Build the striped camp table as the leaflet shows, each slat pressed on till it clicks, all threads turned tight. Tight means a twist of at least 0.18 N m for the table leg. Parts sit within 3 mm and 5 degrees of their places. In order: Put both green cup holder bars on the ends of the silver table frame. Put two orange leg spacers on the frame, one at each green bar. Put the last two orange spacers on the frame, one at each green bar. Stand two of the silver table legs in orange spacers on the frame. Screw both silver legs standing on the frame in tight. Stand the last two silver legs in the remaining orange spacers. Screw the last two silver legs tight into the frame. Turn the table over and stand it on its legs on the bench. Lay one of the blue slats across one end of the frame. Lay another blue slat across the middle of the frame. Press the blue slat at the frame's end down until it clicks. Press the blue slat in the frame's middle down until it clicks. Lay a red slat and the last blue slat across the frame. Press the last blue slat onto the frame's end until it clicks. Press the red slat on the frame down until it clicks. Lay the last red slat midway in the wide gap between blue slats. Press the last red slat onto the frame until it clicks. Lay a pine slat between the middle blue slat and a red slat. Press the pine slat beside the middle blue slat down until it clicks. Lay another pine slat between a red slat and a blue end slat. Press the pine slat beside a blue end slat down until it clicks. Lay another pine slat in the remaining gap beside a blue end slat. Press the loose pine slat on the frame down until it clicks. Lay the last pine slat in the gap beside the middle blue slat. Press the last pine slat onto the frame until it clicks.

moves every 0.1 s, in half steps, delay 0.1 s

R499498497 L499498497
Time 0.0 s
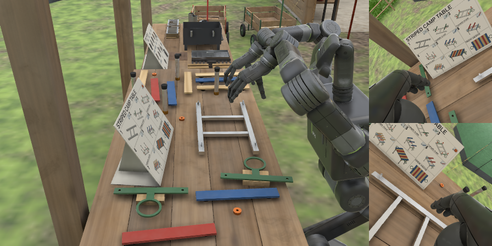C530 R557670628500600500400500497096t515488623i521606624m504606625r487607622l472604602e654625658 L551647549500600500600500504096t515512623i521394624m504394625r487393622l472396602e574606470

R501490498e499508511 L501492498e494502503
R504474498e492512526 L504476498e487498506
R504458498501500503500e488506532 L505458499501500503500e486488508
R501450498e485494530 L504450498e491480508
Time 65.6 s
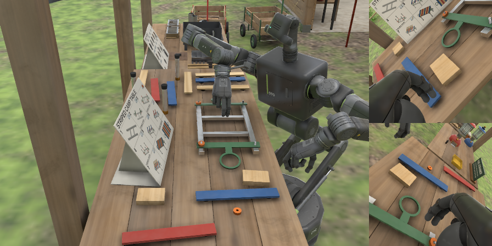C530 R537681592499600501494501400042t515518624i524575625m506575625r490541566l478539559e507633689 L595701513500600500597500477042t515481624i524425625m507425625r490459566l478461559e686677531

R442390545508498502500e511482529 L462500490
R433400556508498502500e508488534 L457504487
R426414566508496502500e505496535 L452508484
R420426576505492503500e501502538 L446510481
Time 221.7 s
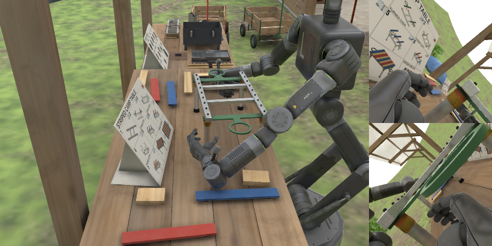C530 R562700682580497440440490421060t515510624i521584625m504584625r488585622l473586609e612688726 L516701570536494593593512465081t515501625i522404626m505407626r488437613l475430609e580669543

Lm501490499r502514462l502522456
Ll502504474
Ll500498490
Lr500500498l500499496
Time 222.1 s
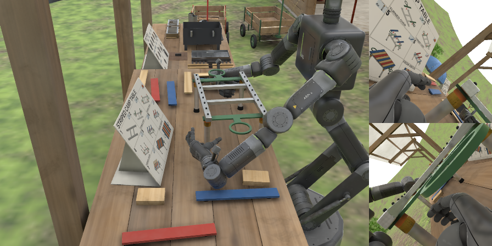C530 R562700682580497440440490421060t515510624i521584625m504584625r488585622l473586609e612688726 L516701570536494593593512465096t515512623i524394624m506394625r490460568l479462563e580669543

Rt500498500i500502500
Rt500493501i500508501m500505501r500492499l500497500
Rt500486501i501512501m501512501r501471486l503478498
Rt500482499i502517499m502518500r502457462l506456481
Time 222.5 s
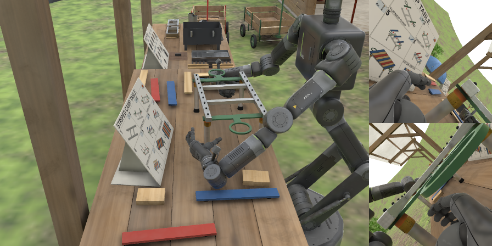C530 R562700682580497440440490421069t515505625i521590626m504587626r488580621l473584609e612688726 L516701570536494593593512465096t515512623i524394624m506394625r490460566l478461560e580669543

Rt500486498i502511499m502516500r502468453l506459461
Ri501508498m501510499r501486461l501477458
Rr501498481l501497474
Rl501501488
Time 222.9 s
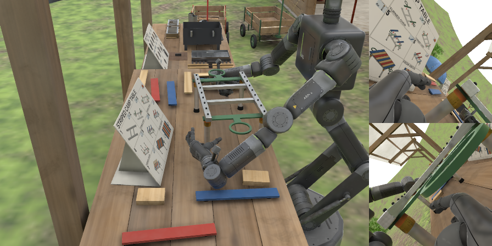C530 R562700682580497440440490421096t515488623i523605625m506605626r490540570l478538568e612688726 L516701570536494593593512465096t515512623i524394624m506394625r490460566l478461560e580669543

R502498501i500499500m500499500r500500498l501501494 Lt501499500i500504501m500501500
R495498509505502503500t500506501i500494501m500493500 L503498495494500506500t500494501i500509501m500507500e508504491
R486498517510506506500t500511501i500488501m500488500r500500499 L502496488489500512500t500488502i500514501m500512500e519508474
R470504529519510511500t500511501i500486501m500488500 L508494474477502524500t500485501i500512500m500512500e533510454
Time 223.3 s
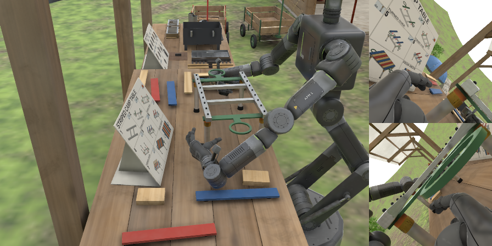C530 R561701684579500439439491421095t515492624i523601625m506602625r490540566l479539560e611688727 L516701569536497593592514464095t515510623i524402626m506398625r490460566l478461560e581670542

R457510540529516514500t500512500i500488500m500488500 L515496462464504535500i500511500m500512500e544508440
R446516545534518517500t500512500i500490500m500489500 L521496452456506544500i500504500m500512500
R438522548536520518500t500506500i500499500m500497500 L526498446452510548500t500496499i500505500m500505500
R429522544538522517500t500501500i501500500m500499500 L528504442449514549500t500496500m500504500
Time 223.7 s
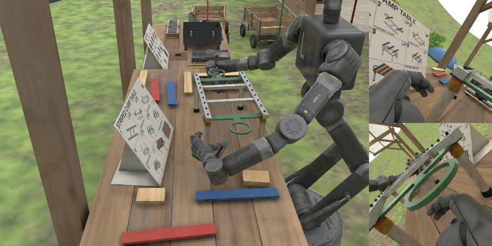C530 R550705692570521432431501428064t515507624i523586626m506586625r490540566l479539559e607682731 L519702561536533587585527455067t515496624i524413626m506414625r490460566l478461560e589671530

R419520541540522518500t500502500i500499500m500499500 L529508441450516547500t500495500i500503500m500502500
R408514540544524523500t500514499i500492500m500492499r500500498l500500499 L530510439451520546500t500496500
R399510539549526523500t499500500i500500499m500499500r500500499 L530512436451526546500t500496500i500503500m500503500r500500499l500500499
R394504536551526524500t500499500i500499500m500499500r500500501l500500501 L531510435453530542500t500501500i500501500m500501500r500500499
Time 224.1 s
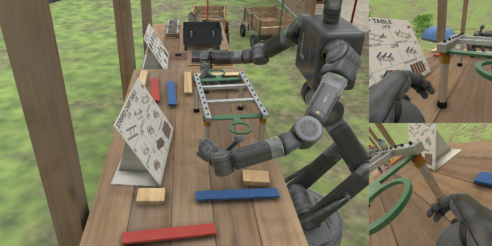C530 R530710701553552433418510443053t515514624i524582626m506582625r490540565l479539559e599675733 L525706547527574562566533432059t515490624i524417626m506416625r490460566l478461560e598667518

R389502533551526524500r500500501l500500501 L531510435452534539500t500499500r501500500
R393498531551524524500 L532510436454540536500t500500499i500499500m500499500r500500501
R394498532552524525500 L533508434456544537500t500499500e524468466
R397502531552524525500 L534508432462542531500
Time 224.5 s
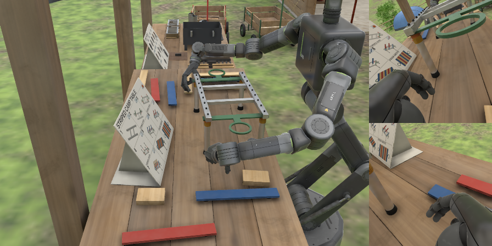C530 R506712710531582451408513464058t515510624i524583626m506583625r490540566l478539560e590667732 L531710531514596526535520408057t515489624i524417626m506417625r490460566l478461559e603661510

R400506533551524527500 L538510430467540525500
R408516535551524527500 L541522429477532517500
R419528532550524526500 L540536431488520509500
R443530523541520521500 L531538446495510504500
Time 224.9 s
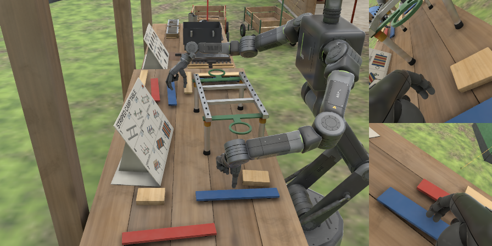C530 R484715719508598482401505484058t515510624i524583626m506583625r490540566l478539560e582662727 L539715514501600503508503400057t515489624i524417626m506417625r490460566l478461559e609656504

R471522511528514516500 L519528471
R488516505514506508500 L510516490
R496510502505502503500 L506508497
hold
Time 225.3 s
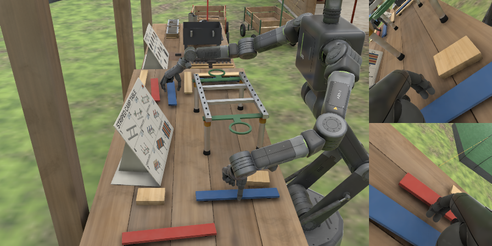C530 R477720722498600500400498493058t515510624i524583626m506583625r490540566l478539560e579663723 L542721508500600502505502400057t515489624i524417626m506417625r490460566l478461559e611657504

L502498501
R502500501
hold
hold
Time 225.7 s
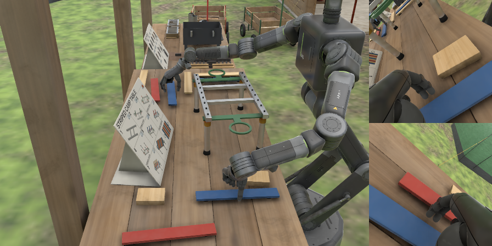C530 R477721722498600500400498493058t515510624i524583626m506583625r490540566l478539560e579663722 L542721508500600502505502400057t515489624i524417626m506417625r490460566l478461559e611658504

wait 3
L501496503
hold
hold
R503512502t500501500i500499500m500499500 L503512502t500499500i500501500m500501500
R503526502t500507500i500494500m500494500 L503524502500502500500t500493500i500507500m500507500
R503520499t500512500i500488500m500488500 L503518502t500488500i500512500m500512500
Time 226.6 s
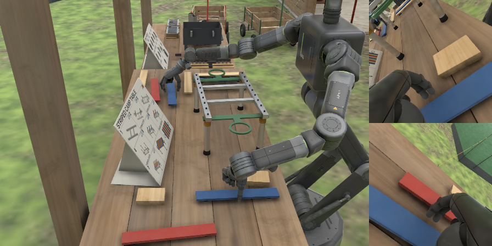C530 R477722722498600500400498493058t515510624i524583626m506583625r490540566l478539560e579663722 L542722508500600502505502400057t515489624i524417626m506417625r490460566l478461559e611658504

Rt500512500i500488500m500488500 L502504501t500489500i500512500m500512500
Rt500499500i500499500m501500500 Lt500500499i500501500m500501500
Rt501505499i500499499m500500499r500500499l500500499 Lt500494499i499501499m500501499r500500498l501500499
Rt501513497i499496498m500497498r500500497l501500497 Lt501486498i499504499m500503498r500500497l501500497
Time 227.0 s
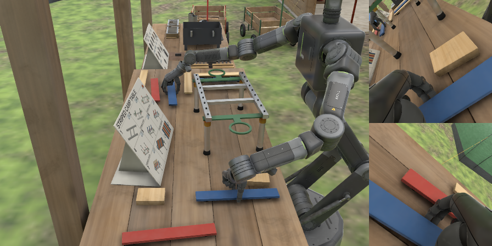C530 R477724722498600500400498493042t515517625i524574626m506575626r490540566l478539560e579664721 L542724508500600502504502400042t515483625i524426626m506426626r490460566l478461559e610659505

Rt501517497i499493499m500494498 Lt501483497i499507499m500506498r500500497
R501498503t501514497i499493499r500500497l501501497 Lr500500497l501500497
R502496501t501516497i499490499m500491498r500500497l501501497 L502496501t501483497i499511498m500510498r500500497
R502490501r500500497 L502490501r500500497l501499498
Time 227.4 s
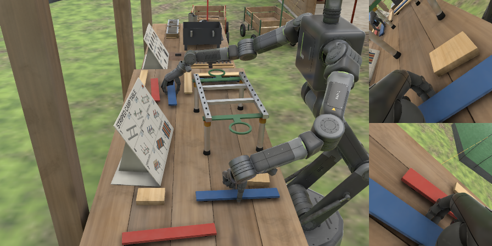C530 R477725722498600500400498493040t515520624i523575625m506575625r490540563l479539557e579664721 L542724508500600502504502400040t515480624i523425626m506425625r490460563l479461556e610659505

R502484501i499490498r500500497l500500498 L502478501r500500497l500500498
R502480501r500501497l500500498e502490513 L501450503
R503480502 L500420507500498500500i500509498r500499497l500500498
R503484502r500501498l500501498 L499390518e519458474
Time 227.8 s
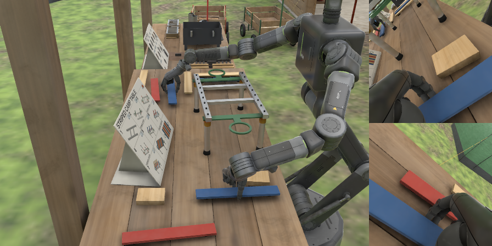C530 R477722722498600500400498493040t515519624i523574625m506574625r490540559l479540553e579663723 L542720508500600502504502400040t515481625i523426625m507426625r490460560l479461554e611657504

R502492501 L499374530500498500500e517454475
L500372548502498501500t502482496m499508498r500499498l500499499e516458479
Rr499501499l500501499 L499382571501498503500
L502400593
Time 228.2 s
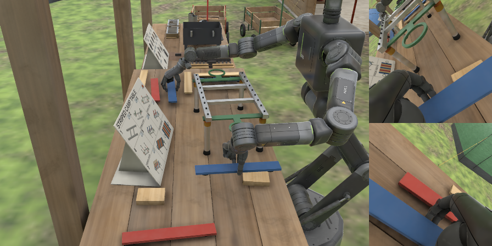C530 R477720722498600500400498493040t515519624i523574625m506574625r490541557l479541552e579663723 L542695515499600502506502400040t515481625i524427625m507426625r490459557l479460552e615648498

L506418610r499498499l500499499
Rr500502499 L511434622502498501500
L514448628
L518456633
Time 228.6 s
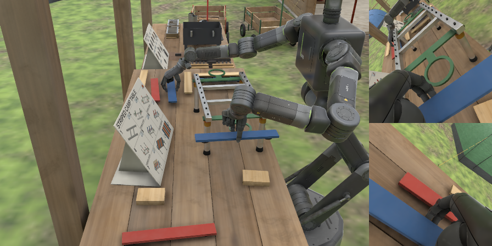C530 R477721722498600500400498493040t515519624i523574625m506574625r490542556l478542551e579663723 L542676537498600501506501400040t515481624i524426625m506426625r490457556l478459551e614646498

L522464635501498498500e461510519
L520478629
L518494614502498497500
L513506579
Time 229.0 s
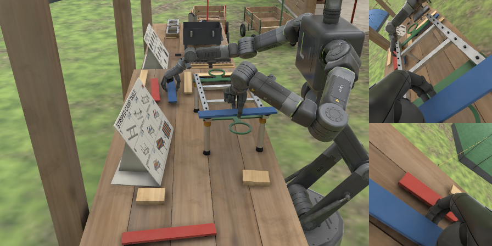C530 R477721722498600500400498493040t515519624i523574625m506574625r490543556l478542551e579663723 L546669566499600501507501400040t515481624i524426625m506426625r490457556l478459551e606648502

L508510539
L504508516
L503504506
hold
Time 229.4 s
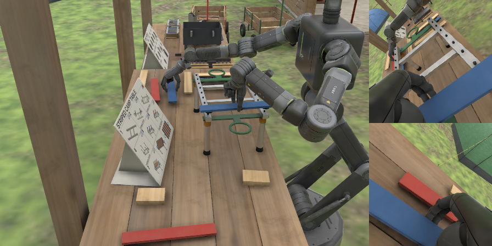C530 R477721722498600500400498493040t515519624i523574625m506574625r490543556l478542551e579663723 L548671578500600502508502400040t515481624i524426625m506426625r490457556l478459551e601651506

hold
hold
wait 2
L504500498
R503494499
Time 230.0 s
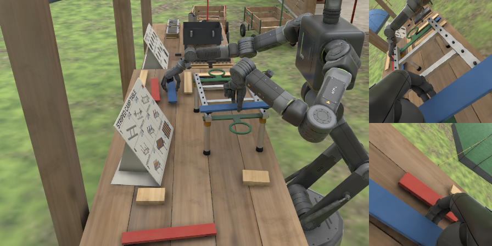C530 R477721722498600500400498493040t515519624i523574625m506574625r490543556l478542551e579663723 L548671578500600502508502400040t515481624i524426625m506426625r490457556l478459551e601651506

Rt500517497i500491499
hold
hold
L499500502498500503500
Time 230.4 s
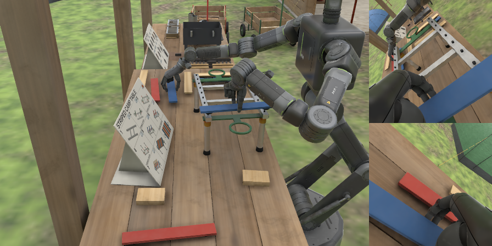C530 R477720722498600500400498493040t514519624i524574625m507574625r490543556l478542551e579663724 L548672578500600502508502400040t515481624i524426625m506426625r490457556l478459551e602651506

L498504503499500506500
L498506503
L502506501
L503506499
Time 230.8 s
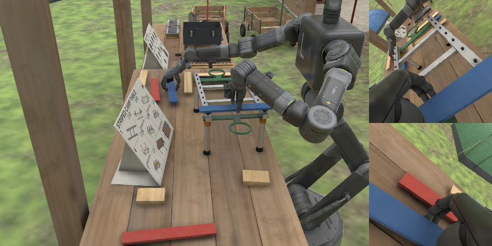C530 R477720722498600500400498493040t514519624i524574626m507574625r490543556l478542551e579663724 L547673578497600501508502400040t515481624i524426625m506426625r490457556l478459551e602652506

L503504499
hold
Rt502517496
hold
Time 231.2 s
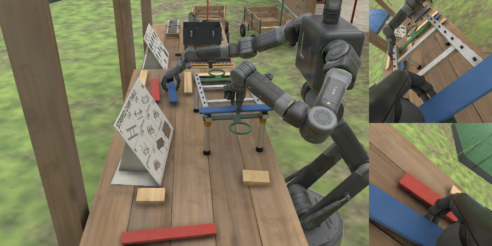C530 R477720722498600500400498493040t514519624i524574626m507574625r490543556l478542551e579663724 L547674578497600501508502400040t515481624i524426625m506426625r490457556l478459551e602652506

hold
L504504500497500501500t501491499i499505500m500504499
L504506500t500501500i500501500m500501500
L503504499i500499500m500499500
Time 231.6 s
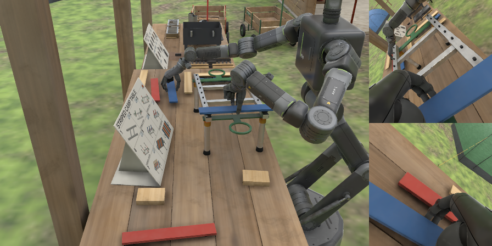C530 R477720722498600500400498493040t514519624i524574626m507574625r490543556l478542551e579663724 L547675578497600501508501400040t515481624i524426625m506426626r490457556l478459551e602652506

Lt500501500i500498500m500498500
Rt503517497 Lt500501500i500497500m500497500
L503496499t500502500i500497500m500497500
L503482499t500507500i500493500m500492500r500501504l500500502
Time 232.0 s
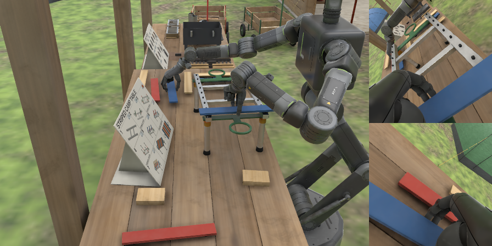C530 R477720722498600500400498493040t515519624i524574626m507574625r490543556l478542551e579663724 L547675578497600500508500400045t515484625i524424625m506424626r490457556l478459551e602653506

L503468495498500499500t500506500m500494500l500501503
L504466477490500497500r500502507l501502506
L504474461484500496500r500500504l500501504
L504488461486500497500r500499503l500500503
